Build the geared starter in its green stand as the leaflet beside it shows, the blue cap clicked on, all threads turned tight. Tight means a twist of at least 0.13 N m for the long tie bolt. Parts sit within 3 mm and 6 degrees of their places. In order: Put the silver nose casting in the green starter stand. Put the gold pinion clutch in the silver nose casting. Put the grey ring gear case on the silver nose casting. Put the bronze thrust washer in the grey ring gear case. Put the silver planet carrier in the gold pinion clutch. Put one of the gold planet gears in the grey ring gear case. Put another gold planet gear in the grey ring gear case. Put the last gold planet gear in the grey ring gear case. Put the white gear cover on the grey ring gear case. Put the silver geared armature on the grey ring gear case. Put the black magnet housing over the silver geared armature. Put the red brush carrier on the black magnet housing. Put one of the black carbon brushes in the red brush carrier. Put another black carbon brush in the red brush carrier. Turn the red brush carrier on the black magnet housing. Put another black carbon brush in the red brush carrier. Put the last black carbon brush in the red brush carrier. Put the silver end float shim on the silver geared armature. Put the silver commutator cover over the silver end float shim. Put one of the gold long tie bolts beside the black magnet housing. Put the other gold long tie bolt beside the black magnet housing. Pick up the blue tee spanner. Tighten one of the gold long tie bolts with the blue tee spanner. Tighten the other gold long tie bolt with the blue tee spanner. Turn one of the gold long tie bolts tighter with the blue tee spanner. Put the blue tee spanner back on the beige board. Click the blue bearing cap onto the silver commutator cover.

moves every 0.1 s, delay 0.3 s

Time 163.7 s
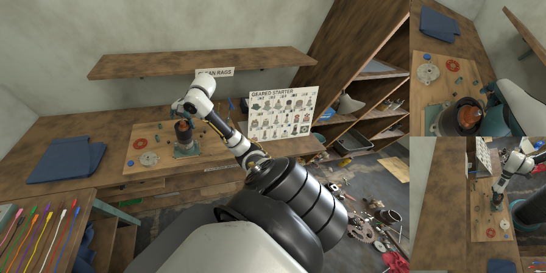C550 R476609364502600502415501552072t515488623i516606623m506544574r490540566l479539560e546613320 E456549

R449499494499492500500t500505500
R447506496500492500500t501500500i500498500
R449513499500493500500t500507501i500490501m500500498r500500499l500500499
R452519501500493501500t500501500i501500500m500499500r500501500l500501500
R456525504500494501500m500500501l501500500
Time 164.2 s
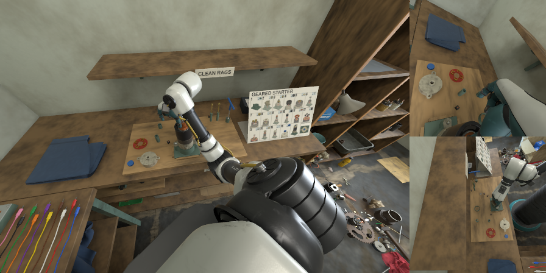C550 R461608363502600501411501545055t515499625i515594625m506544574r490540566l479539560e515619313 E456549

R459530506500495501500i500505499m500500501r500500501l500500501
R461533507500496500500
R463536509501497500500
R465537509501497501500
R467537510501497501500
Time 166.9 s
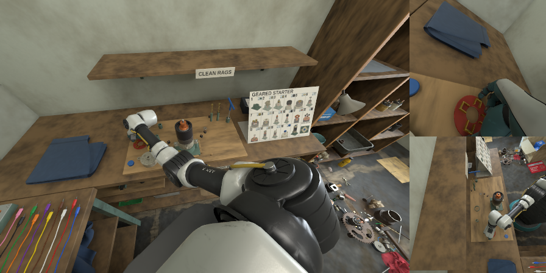C550 R409657372500600500403500525053t515500625i515593625m506543574r490540566l478539560e482607306 E456549

Rt500504500i500496500
Rt500504500i500499500
Rt500504500
Rt500501500i500499500
Rt500504500i500494500m500500499r500500499l501500499
Rt501508500i501490500m500500497r500500497l501500497
R501493499500501500500
R504480499t500509500i501490500m500500497r500500497l501500497
R509466500500502500500m500500497r500500497l501500497
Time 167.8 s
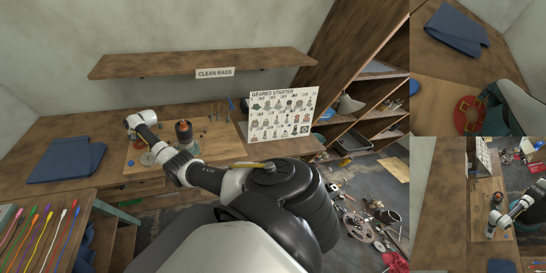C550 R409657372500600500403500525043t515507624i515586625m506544574r490540566l479539560e482607306 E456549

R516455502500503500500m500500497r500500497
R523451504500504500500m500500497r500500497l500500498
R526449505500505500500m500500497r500500497l500500498
R528450504500505500500
R528450503500505500500t501509500m500500497r500501498l500501498
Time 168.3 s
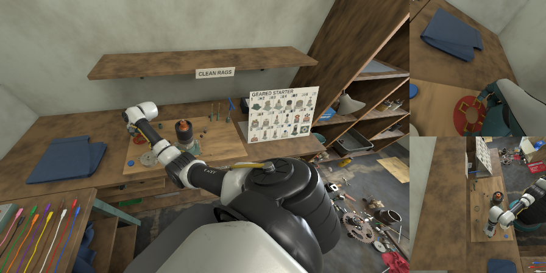C550 R414644373500600500404500529042t515507624i515585625m506544569r490540561l480539555e484608305 E456549

R530452502500506500500
R534453501500506500500
R538457498500506499500m500501498r499501499l500501499
R542460495500506499500
R544466492499506500500
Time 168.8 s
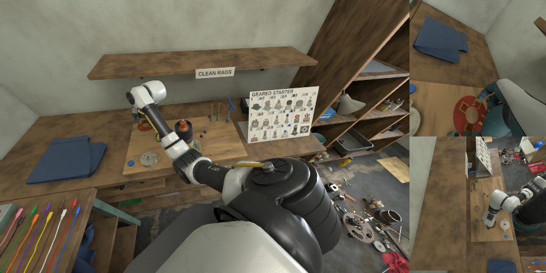C550 R430618375499600501408499539042t515507624i515585625m506544565r491541557l479540552e490610310 E456549

R548472489499506500500r500501499l500501499
R551478487499506500500
R552481485500506500500
R551485484500506500500
R548490485499505499500
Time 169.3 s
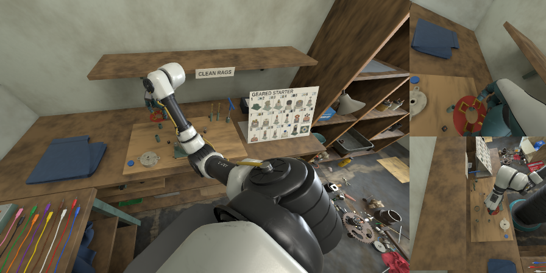C550 R450603372499600501412499548043t515507624i515585625m506545563r490542556l478542551e501611316 E456549

R541496486499504499500
R529509489499503500500
R515518492499502500500
R505515496
hold
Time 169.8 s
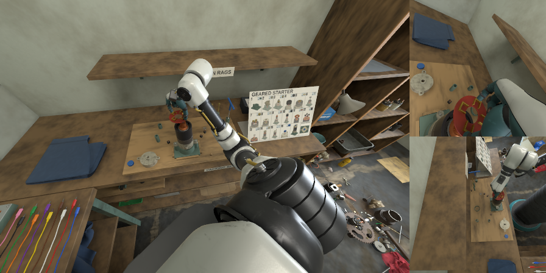C550 R474599366500600501417499556043t515507624i515585625m506545563r490542556l478542551e534611324 E456549

hold
hold
R500499499
R500499500
R499501500499500500500
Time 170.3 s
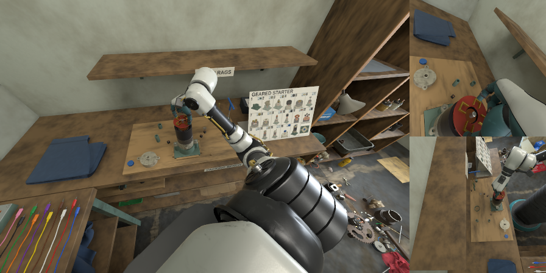C550 R476604365500600500417500557043t515507624i515585625m506545563r490542556l478542551e547610323 E456549

R498506500
R498511499
R499512499
R500510498
R500505499
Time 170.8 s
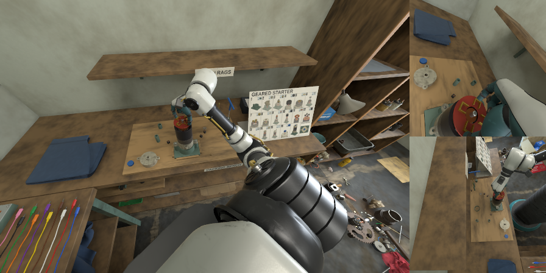C550 R476606365500600499418500557043t515507624i515585625m506545563r490542556l478542551e548610322 E456549

R499501499
hold
hold
hold
R499499498501501500500
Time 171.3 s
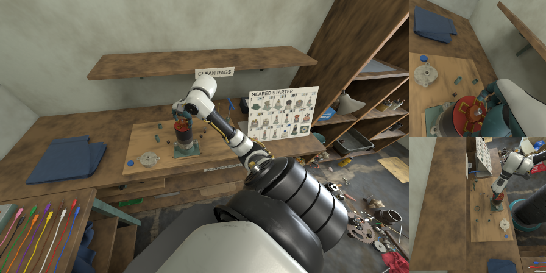C550 R476610365500600499417500557043t515507624i515585625m506545563r490542556l478542551e549612320 E456549

R498500498
R498502498
R498503499
hold
hold
hold
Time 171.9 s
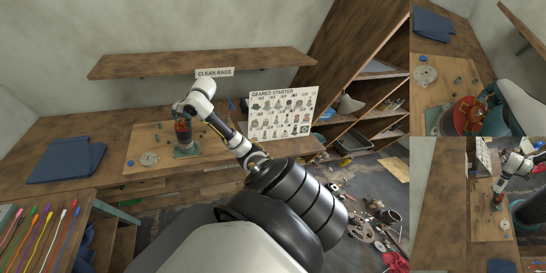C550 R476611365500600500418500557043t515507624i515585625m506545563r490542556l478542551e547614319 E456549

Rt501505500i500496500
Rt499500500i500499500
Rt500498500i500502500
Rt500497500i500503500
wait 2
R500495499
R499488499t500499500i500501500
R499482499t500501500i500502500m500500501r500500501l500500501
R498480499t500501500m500499505r500500503l500498504
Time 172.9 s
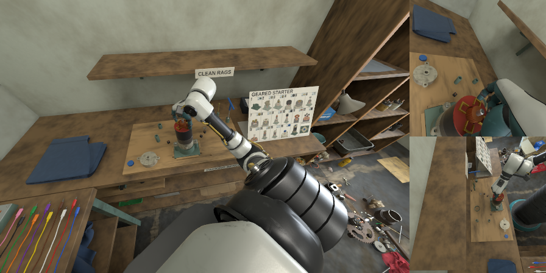C550 R476611365500600500418500557047t515504624i515588625m506545563r490542556l478542551e548614319 E456549

R499484499m500498507r500499503l500499503
R499490498t500499500m500499507r500499506l501498505
Rm500500506l500500503
Rl500500503
R499499499r500500502l500500502
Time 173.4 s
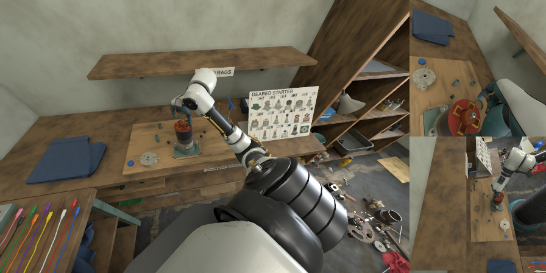C550 R476604365500600500418500557047t515504624i515589625m506543569r490541559l478541554e546611322 E456549

R500499501501498500500t500505500i500494500m500500501r500499503l501499503
R507501508503489499500t500511500i500488500
R516503516506479498500t500511500i500489500
R522506522508472498500t500510500i500488500
R525509525509467498500t500509500i500488500
